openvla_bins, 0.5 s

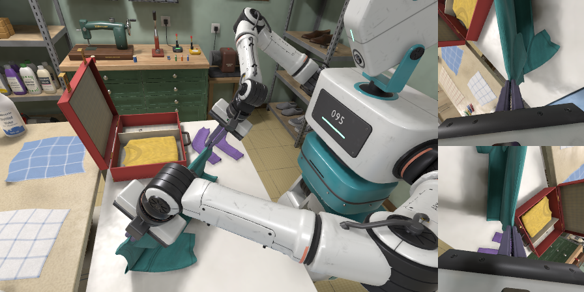R -32 -6 797, -48 53 70, -76 -65 -2, 3. L -197 201 526, -48 53 70, 76 65 3, 4. Base. Camera 681, 7 -77 -63

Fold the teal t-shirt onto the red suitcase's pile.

142 144 131 128 128 128 0 142 144 131 128 128 128 0 128 128 128
